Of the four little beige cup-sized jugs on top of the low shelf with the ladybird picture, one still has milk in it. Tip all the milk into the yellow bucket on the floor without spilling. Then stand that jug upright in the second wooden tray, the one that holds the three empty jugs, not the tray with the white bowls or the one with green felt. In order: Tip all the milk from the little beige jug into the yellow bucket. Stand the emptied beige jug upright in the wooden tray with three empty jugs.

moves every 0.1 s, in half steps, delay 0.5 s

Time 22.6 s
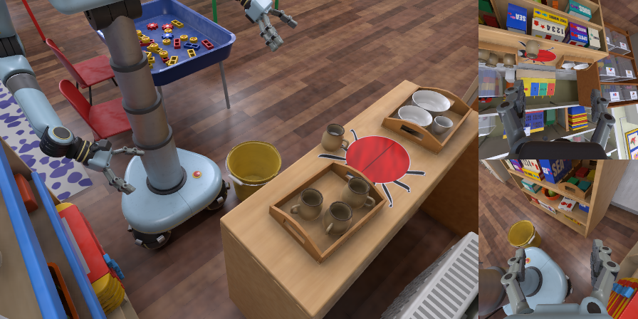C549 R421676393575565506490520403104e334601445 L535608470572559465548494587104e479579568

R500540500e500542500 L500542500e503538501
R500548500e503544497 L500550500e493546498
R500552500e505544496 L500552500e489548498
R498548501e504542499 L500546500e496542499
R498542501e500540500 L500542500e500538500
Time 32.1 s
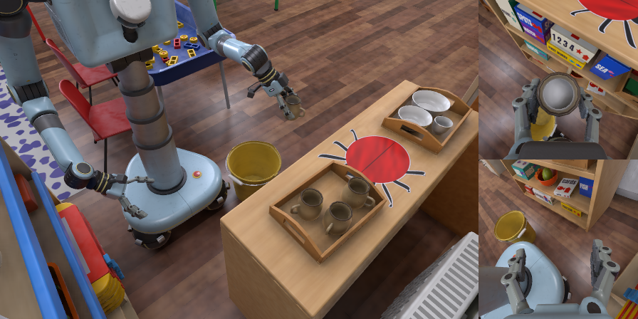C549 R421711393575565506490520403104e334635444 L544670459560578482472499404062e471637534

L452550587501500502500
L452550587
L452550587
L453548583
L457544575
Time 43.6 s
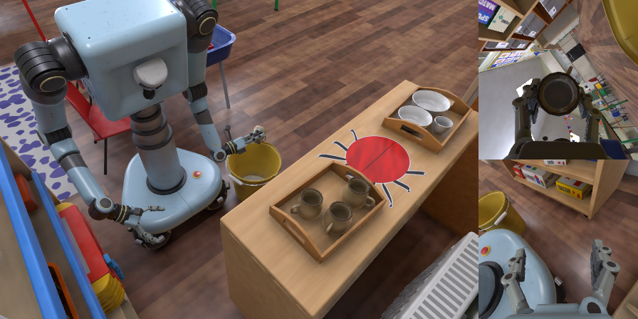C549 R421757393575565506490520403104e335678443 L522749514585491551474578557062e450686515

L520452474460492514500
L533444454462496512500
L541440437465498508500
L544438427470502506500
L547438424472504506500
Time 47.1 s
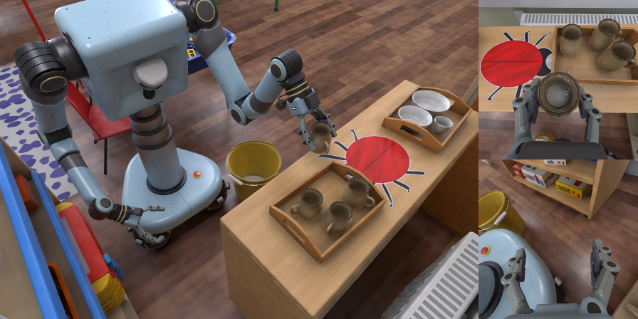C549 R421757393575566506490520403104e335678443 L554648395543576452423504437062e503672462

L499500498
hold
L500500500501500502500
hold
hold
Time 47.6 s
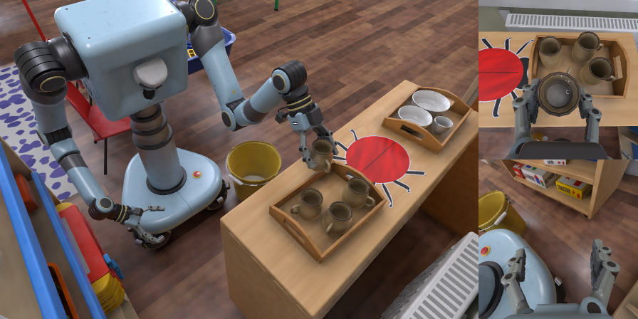C549 R421757393575566506490520403104e335678443 L551648381539578451422501438062e496665447

hold
hold
hold
hold
hold
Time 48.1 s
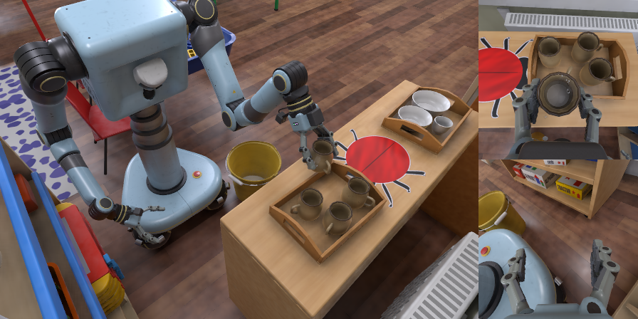C549 R421757393575566506490520403104e335678443 L551648381539579452422500438062e497665446

hold
hold
hold
hold
hold
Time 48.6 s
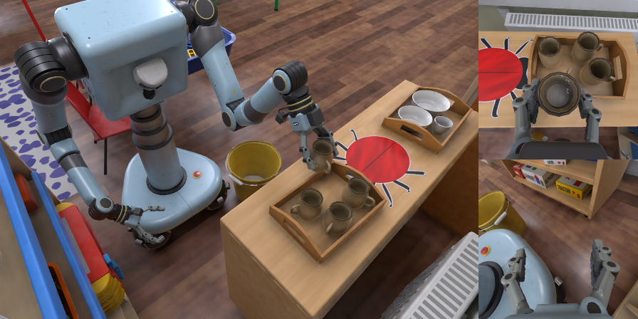C549 R421757393575566506490520403104e335678443 L551648381539579452422500438062e497665446

hold
hold
hold
hold
hold
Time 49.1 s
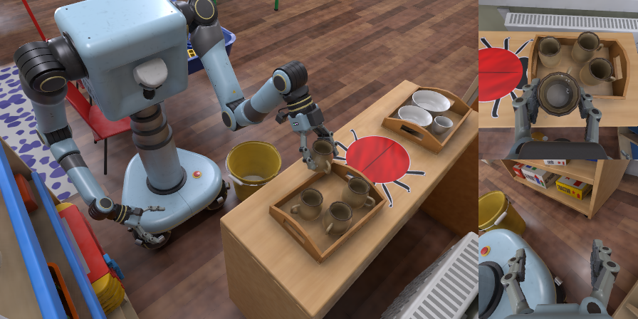C549 R421757393575566506490520403104e335678443 L551648381539579452422500438062e497665446

hold
hold
hold
hold
hold
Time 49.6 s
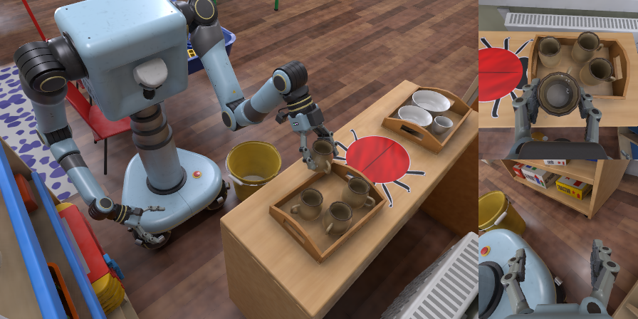C549 R421757393575566506490520403104e335678443 L551648381539579452422500438062e497665446

hold
L504502494
L512504487
L524508472
L533512463
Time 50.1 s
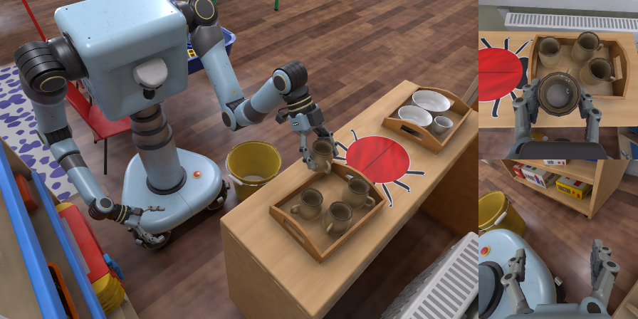C549 R421757393575566506490520403104e335678443 L551648381539579452422500438062e497665446

L530526466
L521540476
L511546488
L503542497
L501534502
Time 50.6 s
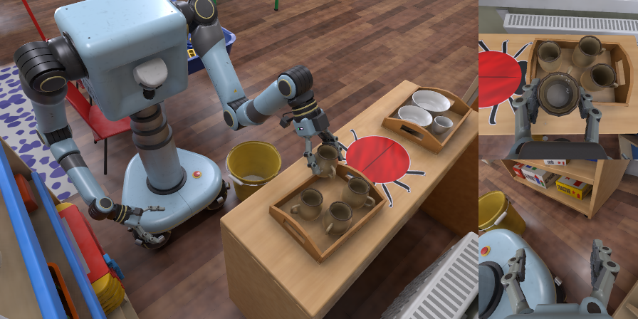C549 R421757393575566506490520403104e335678443 L555650376539579452422500437062e498664446

L501526502
L499520503
L498514501
L500508500
L500506500
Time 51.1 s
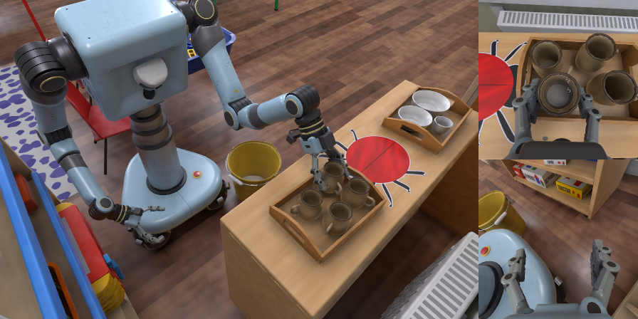C549 R421757393575566506490520403104e335678443 L559661372539578452422500437062e498666448

hold
hold
hold
hold
hold
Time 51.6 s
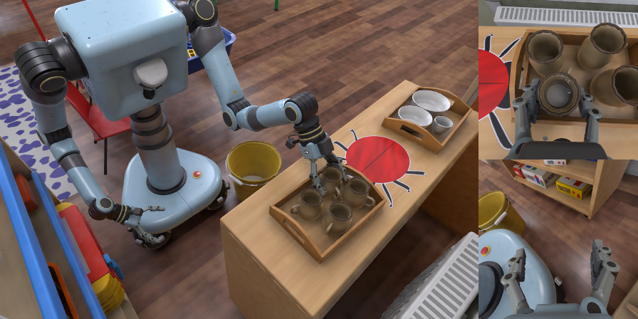C549 R421757393575566506490520403104e335678443 L559664372539579452422500437062e497667449

hold
hold
hold
hold
hold
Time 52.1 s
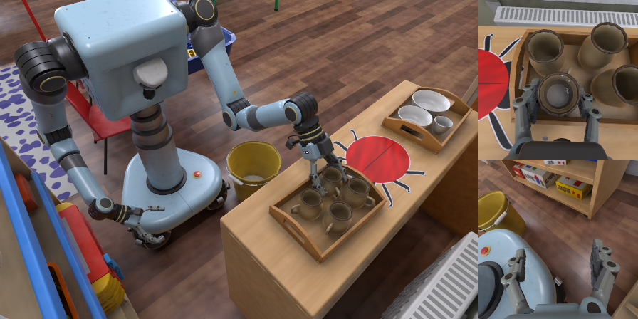C549 R421757393575566506490520403104e335678443 L559665372539578452422500437062e497667449

hold
hold
hold
hold
hold
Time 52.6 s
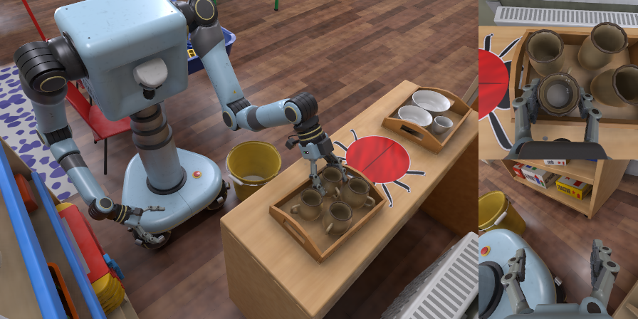C549 R421757393575566506490520403104e335678443 L559665372539578452422500437062e497667449

hold
hold
hold
hold
hold
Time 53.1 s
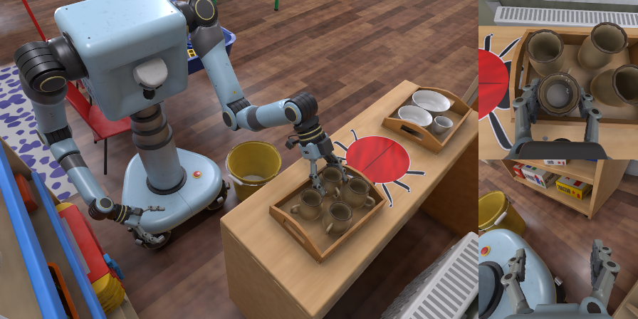C549 R421757393575566506490520403104e335678443 L559665372539578452422500437062e497667449

hold
hold
hold
hold
hold
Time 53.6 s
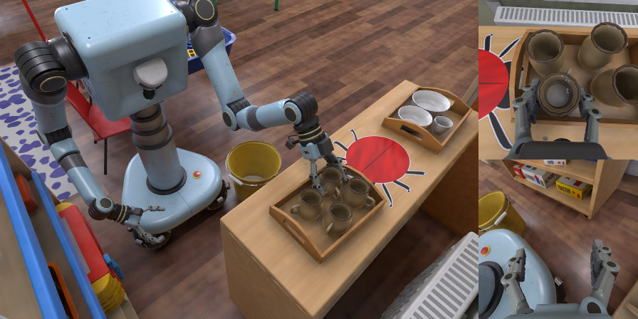C549 R421757393575566506490520403104e335678443 L559665372539578452422500437062e497667449

hold
hold
hold
hold
hold
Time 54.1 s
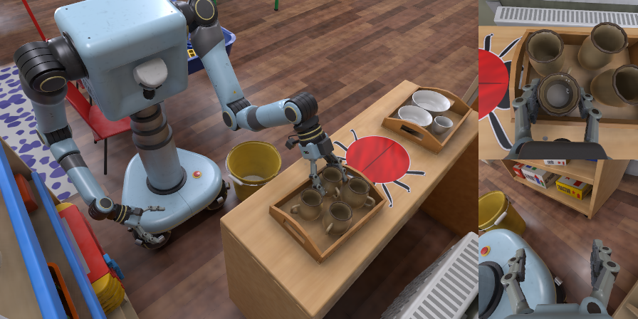C549 R421757393575566506490520403104e335678443 L559665372539578452422500437062e497667449

hold
hold
hold
hold
hold
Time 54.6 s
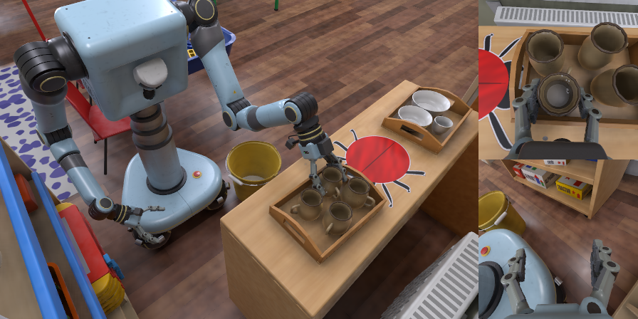C549 R421757393575566506490520403104e335678443 L559665372539578452422500437062e497667449

hold
hold
hold
hold
hold
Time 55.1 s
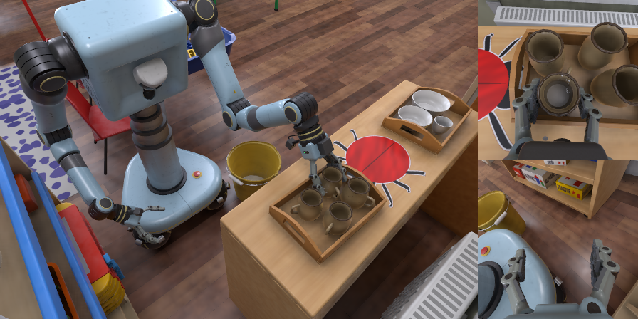C549 R421757393575566506490520403104e335678443 L559665372539578452422500437062e497667449

hold
hold
hold
L500502500500500500510
L500502500500500500508
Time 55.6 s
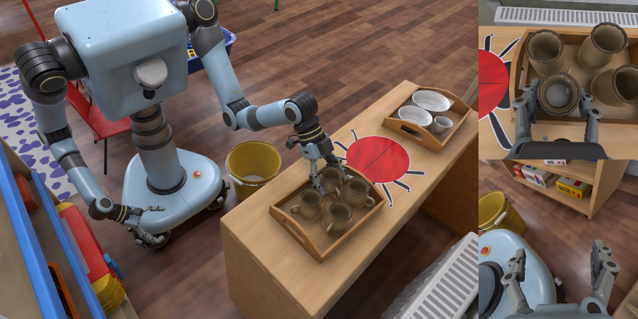C549 R421757393575566506490520403104e335678443 L559665372539578452422500437062e497667449

hold
hold
L499494503
L497488503
L494476508
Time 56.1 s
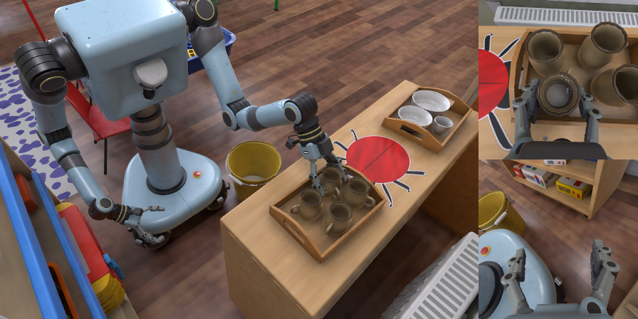C549 R421757393575566506490520403104e335678443 L559665372539578452422500437067e497667450

L489460512
L484444521499500498505
L475436530497500497500
L467432539494500496514
L460434548489500493500
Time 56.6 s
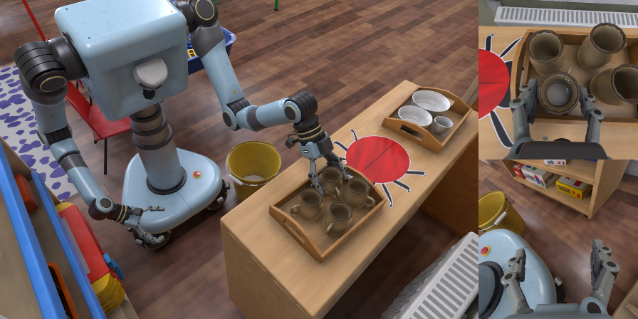C549 R421757393575566506490520403104e335678443 L559663372539578452422500437071e497667449

L457436553488500491512
L462446549490500491500
L469456539491500493504
L480472526494500496500
L486484515497500499500
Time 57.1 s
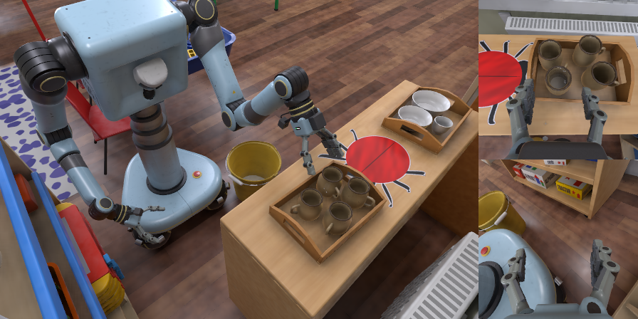C549 R421757393575566506490520403104e335678443 L552648380541575449422500437086e496666448

L494492506
hold
hold
hold
hold
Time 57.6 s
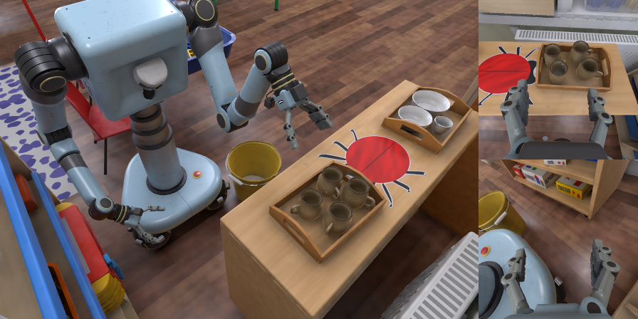C549 R421757393575566506490520403104e335678443 L544637391546568443422500437096e492669448

hold
hold
hold
hold
hold
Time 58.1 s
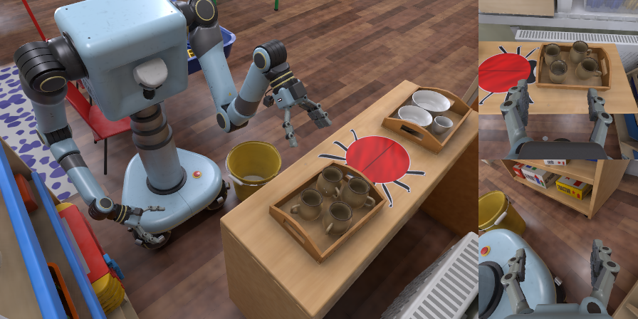C549 R421757393575566506490520403104e335678443 L544636391546568443422500437096e492669448

hold
hold
hold
hold
hold
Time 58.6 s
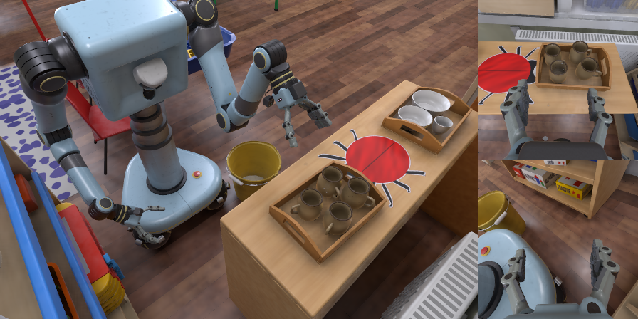C549 R421757393575566506490520403104e335678443 L544636391546568443422500437096e492669448

hold
hold
hold
hold
hold
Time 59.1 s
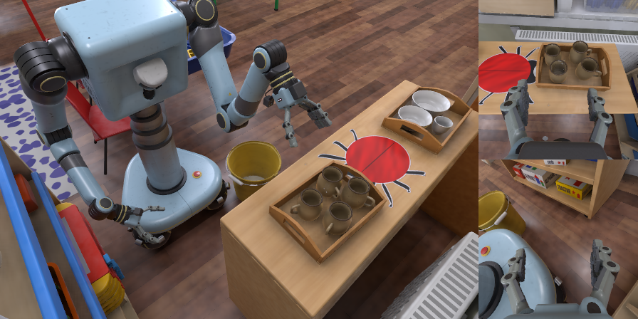C549 R421757393575566506490520403104e335678443 L544636391546568443422500437096e492669448

hold
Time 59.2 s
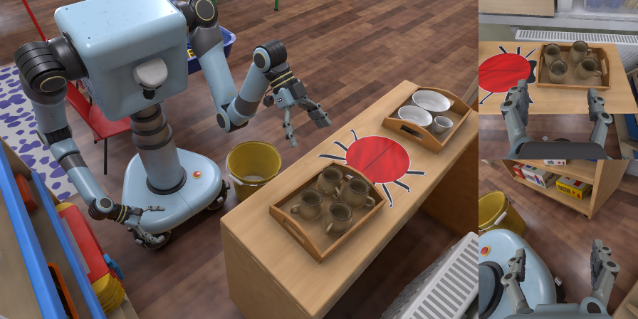C549 R421757393575566506490520403104e335678443 L544636391546568443422500437096e492669448

hold
hold
hold
hold
hold
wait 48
done
